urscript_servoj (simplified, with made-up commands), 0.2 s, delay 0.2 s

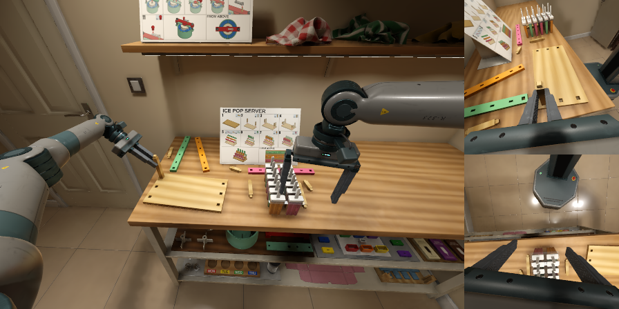R joints 111 30 -100 116 -74 83 -97, 513 -99 1106, 0 0 -100, 0 100 0, 128. L joints 74 57 -79 42 -49 91 -102, 659 519 968, 8 -71 -70, -99 -11 0, 17. Torso joints 752. Base. Head 14 37. Camera 140 24 1491, 77 20 -60, 25 -97 0
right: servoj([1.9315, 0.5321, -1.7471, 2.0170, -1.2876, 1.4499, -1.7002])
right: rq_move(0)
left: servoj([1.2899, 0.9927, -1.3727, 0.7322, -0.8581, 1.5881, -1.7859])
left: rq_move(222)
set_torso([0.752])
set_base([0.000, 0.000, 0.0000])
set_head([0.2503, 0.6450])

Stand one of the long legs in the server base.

right: servoj([1.9306, 0.5295, -1.7474, 2.0126, -1.2872, 1.4506, -1.7022])
left: servoj([1.2819, 0.9817, -1.3727, 0.7099, -0.8581, 1.5915, -1.7998])
left: rq_move(255)
set_head([0.2503, 0.6474])
